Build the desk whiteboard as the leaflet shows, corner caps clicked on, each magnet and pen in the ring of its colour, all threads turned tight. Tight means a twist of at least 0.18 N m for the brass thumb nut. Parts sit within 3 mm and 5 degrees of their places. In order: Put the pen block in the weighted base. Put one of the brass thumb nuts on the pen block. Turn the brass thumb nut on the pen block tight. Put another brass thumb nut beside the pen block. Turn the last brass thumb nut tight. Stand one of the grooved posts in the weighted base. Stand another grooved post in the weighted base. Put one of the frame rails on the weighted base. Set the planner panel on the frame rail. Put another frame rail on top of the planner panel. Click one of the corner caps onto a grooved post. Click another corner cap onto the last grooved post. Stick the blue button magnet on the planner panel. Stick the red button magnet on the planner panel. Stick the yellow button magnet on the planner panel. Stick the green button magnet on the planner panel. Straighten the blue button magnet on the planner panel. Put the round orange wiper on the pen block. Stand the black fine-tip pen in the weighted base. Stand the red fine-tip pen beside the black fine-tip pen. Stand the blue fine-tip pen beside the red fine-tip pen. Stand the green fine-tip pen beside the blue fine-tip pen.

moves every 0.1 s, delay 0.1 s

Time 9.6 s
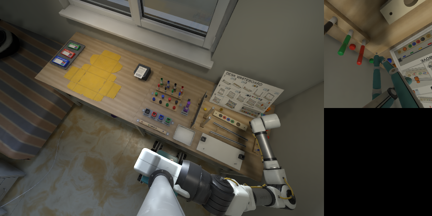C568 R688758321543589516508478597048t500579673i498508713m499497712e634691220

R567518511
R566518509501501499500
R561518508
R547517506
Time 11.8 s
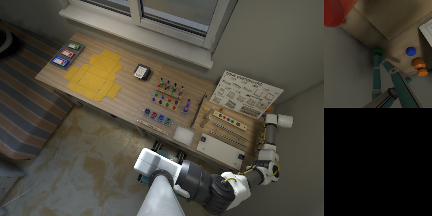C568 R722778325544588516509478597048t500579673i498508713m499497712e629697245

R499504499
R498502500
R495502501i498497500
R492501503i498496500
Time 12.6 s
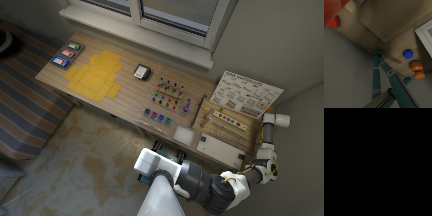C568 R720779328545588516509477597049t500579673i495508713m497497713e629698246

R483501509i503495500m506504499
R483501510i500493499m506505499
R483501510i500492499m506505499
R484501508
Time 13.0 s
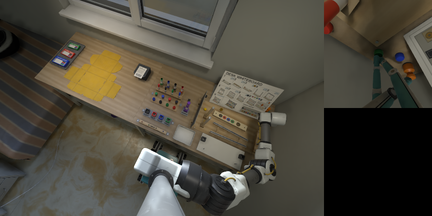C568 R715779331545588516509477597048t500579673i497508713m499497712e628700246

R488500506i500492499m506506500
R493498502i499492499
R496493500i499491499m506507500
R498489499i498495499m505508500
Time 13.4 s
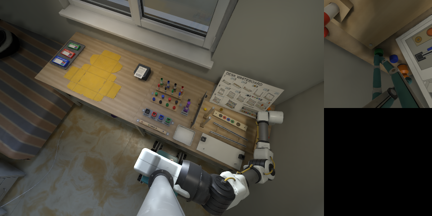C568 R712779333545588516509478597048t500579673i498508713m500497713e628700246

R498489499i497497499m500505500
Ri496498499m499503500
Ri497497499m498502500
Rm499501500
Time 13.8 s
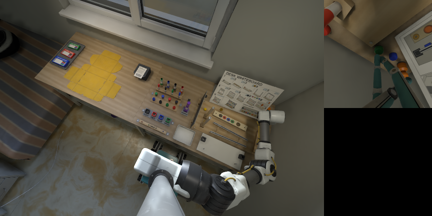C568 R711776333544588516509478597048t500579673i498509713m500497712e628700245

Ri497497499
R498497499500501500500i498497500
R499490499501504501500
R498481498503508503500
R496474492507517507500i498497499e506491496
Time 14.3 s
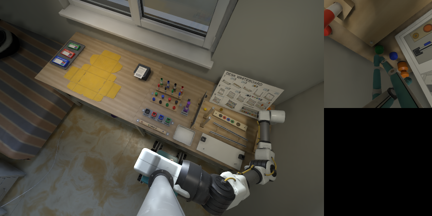C569 R711774333544589515513477596048t500579673i498508713m500496712e628699245

R492473482509524511500i499498499
R488476466510528512500i498497499
R486482451509527511500
R490490439507522509500
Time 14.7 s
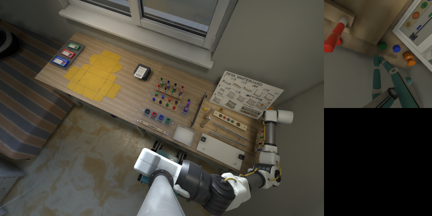C569 R709768325538592514540471587048t500579673i498508713m500496712e630697240

R496496435505517507500
R501503445502511505500
R502508460501506503500
R500513478
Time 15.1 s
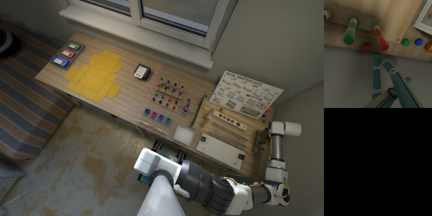C568 R707767306533594512558470576048t500579673i497508713m500496712e632695221

R499515489500501501500
R498512496
R499508499
R499505500
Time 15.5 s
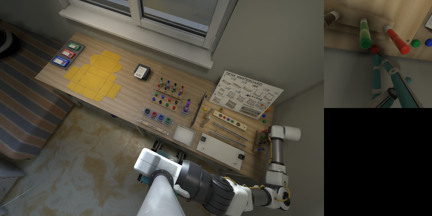C568 R707772302532594512560470575048t500579673i497508713m500496712e632695217

R499503500
hold
hold
hold
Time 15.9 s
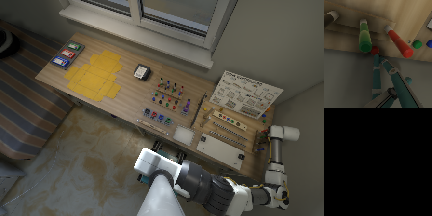C568 R707774302532594512559470575048t500579673i497508713m500496712e631696218

R500502500
R501506501
R503510502
R503510502
R502508501
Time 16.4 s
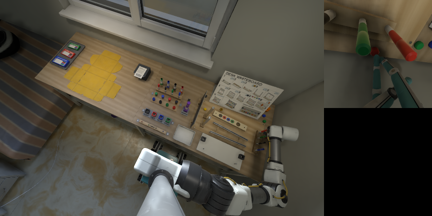C568 R708776302532594512559471575048t500579673i497508713m500496712e631697219

R500506500
R499503499
R498502498
R496501495m500503501
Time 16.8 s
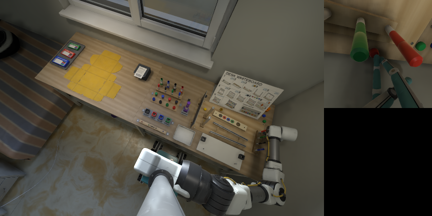C568 R709779303532594512559470575048t500579673i498508713m500496712e631698221

R494501491
R493501487m501503500
R491501485
R490501484e502493482
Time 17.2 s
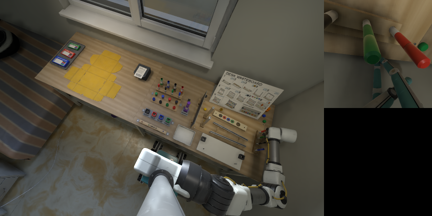C568 R708779300532594512559470575048t500579673i498509713m500498712e631698218

R490501483
R489501482
R489501481
R489501481
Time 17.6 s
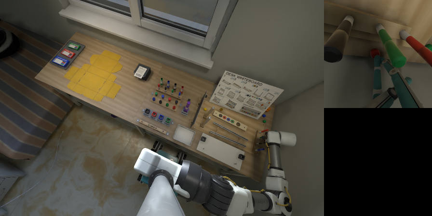C568 R705778295533594512559470575048t500579673i498510713m500499712e631695211

R489501481m501502501
R489501481
R489501481
R489501481
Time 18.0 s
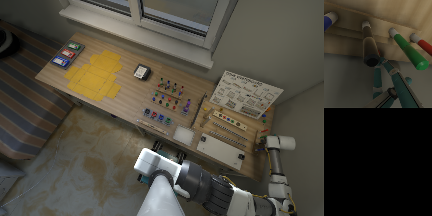C568 R702778288533594512559470575048t500579673i498510713m500499713e632690202

R489501482m503500499
R489501481
R489501481
R489501481m500502500
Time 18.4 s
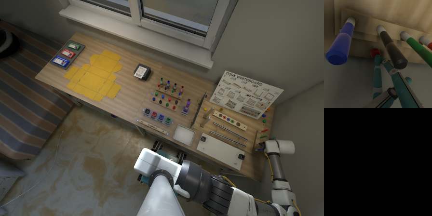C568 R699778283533594512559470575048t500579673i498510713m501499713e632686198

R489501481
R489501481
R489501481
R489501481m501501500
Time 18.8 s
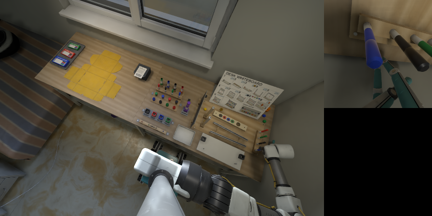C568 R696778277533594512559470575048t500579673i498511713m500499713e632679192

R489501481
R489501481
R489501481m501501499e508459500
R489501481e513443514
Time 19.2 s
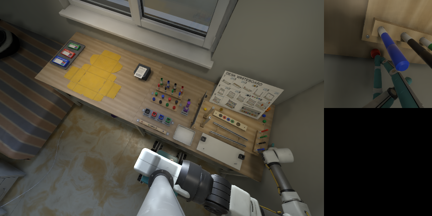C568 R693778271533594512559470575048t500579673i498510713m500499713e635665189

R488501482e517432528
R487501481m502500500e512441529
R486501481m501500500e506458520
R485501481m503499499e502473511
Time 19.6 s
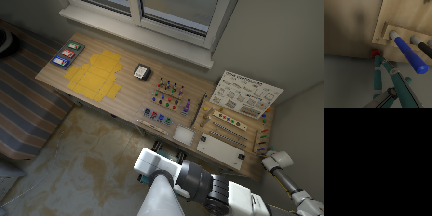C568 R690778266533594512559470575048t500579673i498511713m500500712e639648196

R485501482m502500500e500484504
R483501486m503499500e499490500
R481501490e499493499
R479501492m502499500
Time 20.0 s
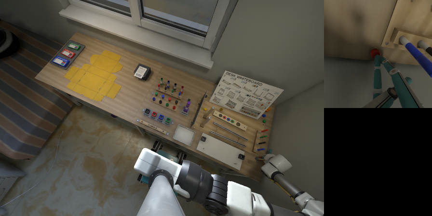C568 R685778261533594512559470575048t500579673i498510713m500499713e639639199

R478501494
R478502494
R480501495m501500499
R484500496m501501500
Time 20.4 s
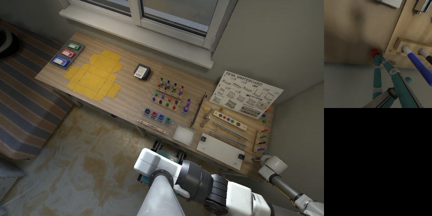C568 R680778260533594512559470575048t500579673i498510713m499499713e639637198

R490498498m502500499
R494493498m503500499
R497489498
R498489499m501502500
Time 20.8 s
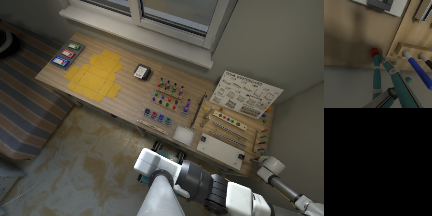C568 R676778259532594512560470575048t500579673i498508713m501496712e638635198

Rm499502501
hold
R499498499
hold
hold
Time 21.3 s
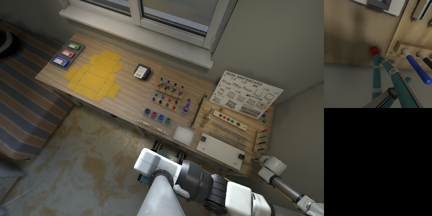C568 R676776259532594512560470575048t500579673i498508713m500496712e638632199

R499498500e499507493
Re498511488
Re497515484
Re497515485
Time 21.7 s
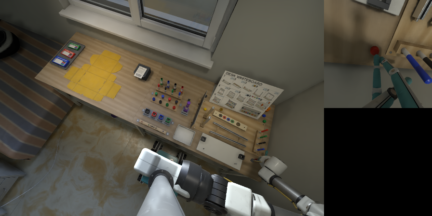C568 R676775259532594512560470575048t500579673i498508713m500496712e637634196

Re497515486
Re497514487
hold
Re497512489
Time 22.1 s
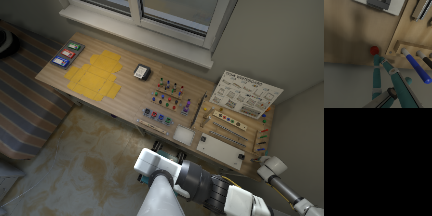C568 R676775259532594512560470575048t500579673i498508713m500496712e636637192

hold
Re497513490
hold
hold
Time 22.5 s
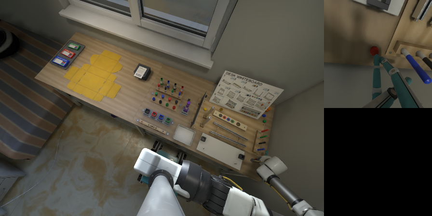C568 R676775259532594512560470575048t500579673i498508713m500496712e635640189

hold
hold
hold
R498496500
R499490500e500494500
